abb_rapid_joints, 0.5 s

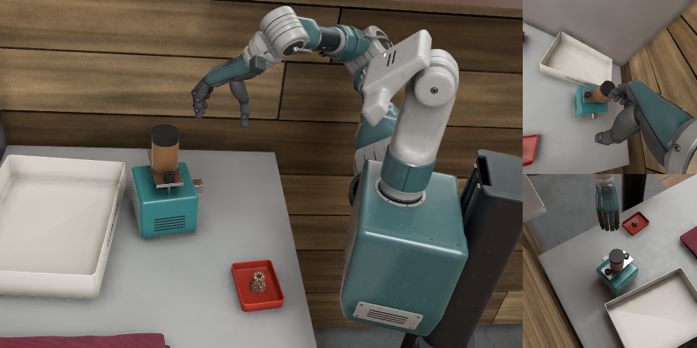R joints 141 77 -103 131 -88 91 -122, 396 -241 319, -1 1 -100, 100 -9 -2, 78, tips 15 0 125, 21 93 126, 4 93 125, -13 94 122, -28 95 107. Torso joints 623. Base. Camera 183 781 953, 9 -80 -59, -98 -19 11
MoveAbsJ [141.4,76.6,-102.9,130.7,-87.6,91.4,-121.7], vmax, fine, tool0;
g_MoveTo 78.5;
Set_thumb [14.5,-0.3,124.5];
Set_index [21.0,93.2,125.7];
Set_middle [4.3,93.1,125.4];
Set_ring [-13.0,94.0,121.7];
Set_little [-28.2,94.7,106.6];
Set_torso [623.1];
Set_base [0.0,0.0,0.0];

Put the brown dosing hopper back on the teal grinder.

Stop;
